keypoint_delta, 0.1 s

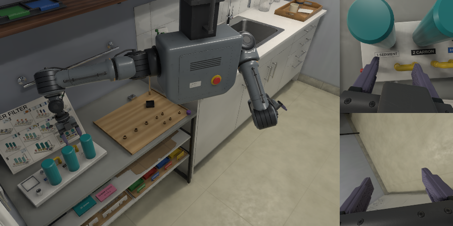R 658 1052 1214, 68 70 21, -65 71 -26, 94. L -502 1002 953, 29 92 -27, -80 8 -60, 66. Base. Camera 1118, 0 65 76, 100 0 0

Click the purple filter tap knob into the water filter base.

R500500500 L543503533494505514494502497 B500500500
